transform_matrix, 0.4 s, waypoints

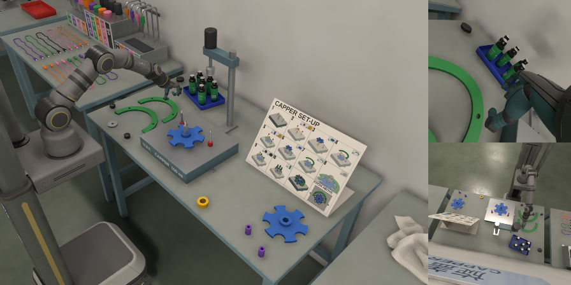R 648 70 92, -1 0 -100, 100 -6 -1, 32, tips 13 9 92, 13 70 93, 5 37 62. Base. Camera -267 -1204 1082, 53 56 -63, 73 -68 1
matrix: 0.064 0.998 -0.011 0.648 0.998 -0.064 0.003 0.070 0.003 -0.011 -1.000 0.092; gripper: 0.032; thumb: 0.013 0.009 0.092; index: 0.013 0.070 0.093; middle: 0.005 0.037 0.062
base: 0.000 0.000 0.000

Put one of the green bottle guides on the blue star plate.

matrix: 0.045 0.999 -0.005 0.689 0.999 -0.045 0.001 0.149 0.001 -0.005 -1.000 0.035; gripper: 0.025; thumb: 0.013 0.013 0.091; index: 0.013 0.065 0.091; middle: 0.005 0.037 0.063
